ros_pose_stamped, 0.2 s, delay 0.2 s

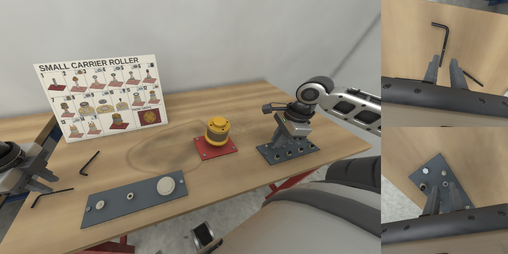R 238 -460 48, 0 -1 -100, 86 -51 0, 19. L 425 259 48, 0 0 -100, 97 -26 0, 22. Base. Camera 113 -37 419, 64 -32 -70, -45 -89 0
right_pose: {position: {x: 0.2380, y: -0.4603, z: 0.0483}, orientation: {x: 0.870, y: 0.493, z: -0.001, w: 0.003}}
right_gripper: {position: 0.0187}
left_pose: {position: {x: 0.4252, y: 0.2593, z: 0.0482}, orientation: {x: -0.794, y: -0.607, z: -0.001, w: 0.001}}
left_gripper: {position: 0.0217}
base: {forward: 0.0000, left: 0.0000, turn_left: 0.000}

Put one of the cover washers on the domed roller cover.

right_pose: {position: {x: 0.2374, y: -0.4615, z: 0.0186}, orientation: {x: 0.829, y: 0.559, z: -0.003, w: -0.001}}
left_pose: {position: {x: 0.4252, y: 0.2592, z: 0.0479}, orientation: {x: -0.794, y: -0.607, z: -0.001, w: 0.001}}
